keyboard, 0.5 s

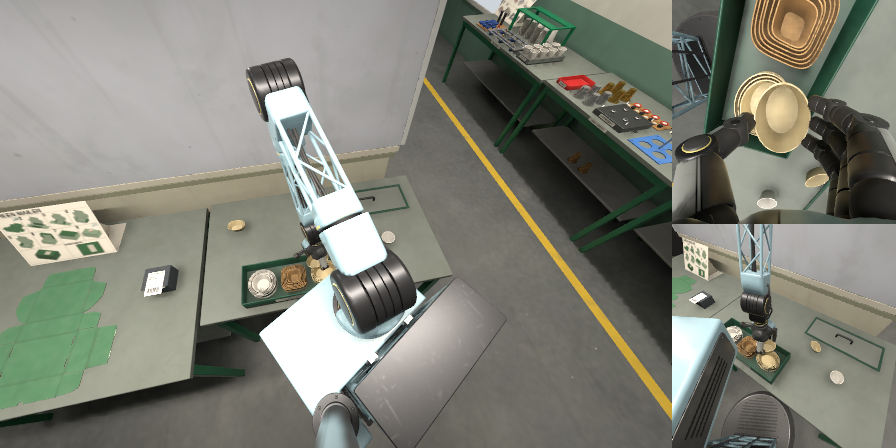R -86 1043 473, -2 100 2, -51 -2 86, 71, tips 0 -50 176, 30 38 178, 0 44 178, -30 37 178. Base. Camera 1184, 0 85 53, 100 0 0

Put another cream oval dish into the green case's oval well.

> d30 f20 s22 e16 x15
